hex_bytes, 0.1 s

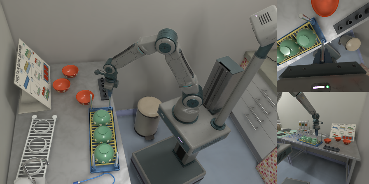R -51 1071 985, 0 100 0, 23 0 97, 11. Base. Camera 2047, 8 72 69, 99 -11 0

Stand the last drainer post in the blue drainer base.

7FA806822800800800FF2800800800
